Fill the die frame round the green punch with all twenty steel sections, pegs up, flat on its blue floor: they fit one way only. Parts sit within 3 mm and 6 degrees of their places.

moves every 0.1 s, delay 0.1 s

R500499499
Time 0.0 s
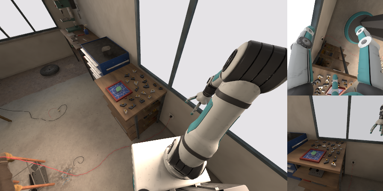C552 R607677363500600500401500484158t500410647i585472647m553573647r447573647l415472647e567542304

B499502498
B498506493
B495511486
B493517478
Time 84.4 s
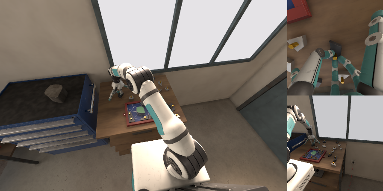C552 R448694411500600500446500584014t500485647i613463629m509513646r491512647l387463629e499583337

Rt500505500m497497500r503496500
Rt500499500m497496501r503496500
Rt500499499m497496500r501499499
Rt500505497m499498498r503496497
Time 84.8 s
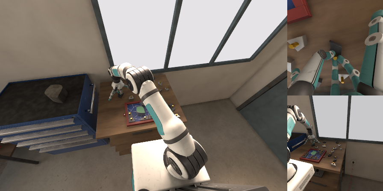C552 R448694411500600500446500584009t500486648i613463629m507510648r493510648l387463629e499583337

Rt500513494i496501503m496494495r506492495l503501503
Rt500516492i494502505m494492493r508490493l506502505
Ri494502505l506502505
Rt500513493i494502505l506502505
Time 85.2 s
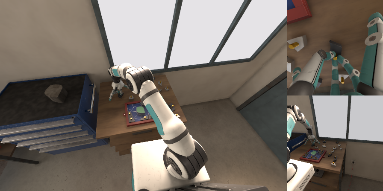C552 R448694411500600500446500584007t500489647i609465633m507510646r494509647l391465633e499583337

Ri494502505m494491494l506502505
Ri494502504l506502505
Ri494502504l506502504
Ri494502504l505502503
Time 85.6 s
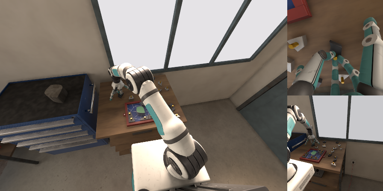C552 R448694411500600500446500584007t500489647i601467638m507510646r494509647l398467638e499583337

R501494499i493502504r506489493l504501502
R501487499i493502504l505502503
R503477498500502500500t500514492i493502504m493490493r507489492l506502503
R507468495500506500500t500515491i495502503m492489492r508488491
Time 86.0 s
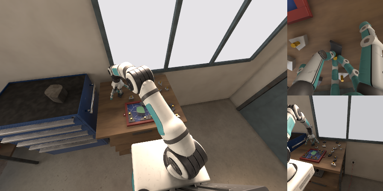C552 R449691411500600500446500584007t500489647i594469643m507510646r493509647l404469642e500582336

R513466491500514500500t500517489m491488491r509486490l504501502
R520472486500523500500i498501501m491487490l504501502
R527483481500531500500
R533492477500537500500
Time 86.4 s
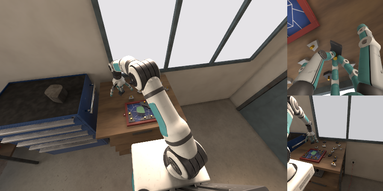C552 R455680406500600500470500595006t500489647i590471645m507509646r494509647l410471645e504571331

R536496475500540500500
R536497474500541500500
R536497474500541500500
R536498475499541500500
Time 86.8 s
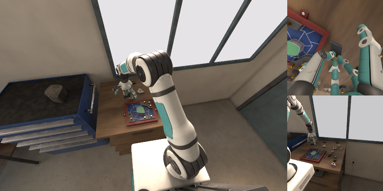C552 R470679396500600500530500596006t500489647i589471645m507509646r493509647l411471645e512559325

R536498475499541500500
R536498475500541499500
R536497474500541499500
R536497474500541500500
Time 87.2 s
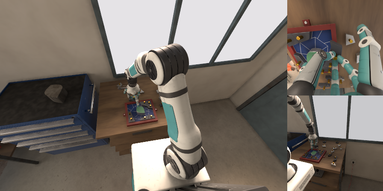C552 R485679385500600500580500560006t500489647i589471645m507509646r493509647l411471645e520550318

R536498474500541500500
R536498475500542500500
R535498475499542500500
R536497474499541499500
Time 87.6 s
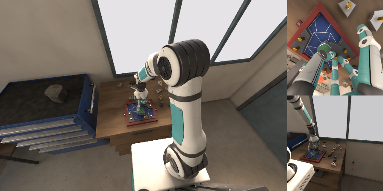C552 R500679375500600500600500502006t500489647i589471645m507509646r493509647l411471645e527543310

R535498475500539499500
R532498477500537500500
R526502481500531500500
R520508486500522499500
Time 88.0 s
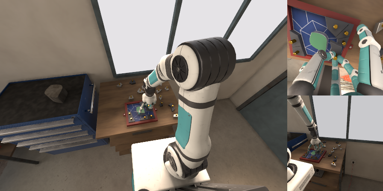C552 R514679365499600500585501447006t500489647i589471645m507509646r493509647l411471645e534539303

R512512492500512499500
R505512496500505500500
R502508498
R501502499500500500500
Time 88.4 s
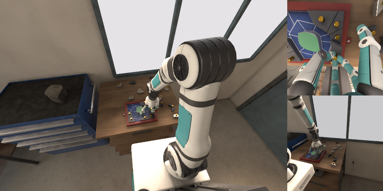C552 R518684362500600500575500433006t500489647i589471645m507509646r493509647l411471645e535539304

hold
hold
R501498500500499501500m490488491r510487490
R501498500501497502500
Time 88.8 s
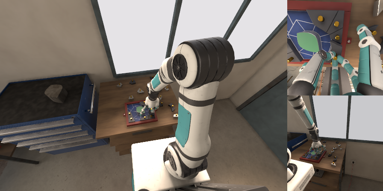C552 R518685362500600500575500434006t500489647i589471645m507509646r493509647l411471645e535539304

R501499499501497502500
R501500498
R501501499
R501502500
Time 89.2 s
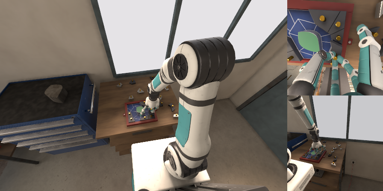C552 R518685362498600500577502436006t500489647i589471645m506510646r493509647l411471645e535539305

R501503499
R501504499
R501503499
R501502499
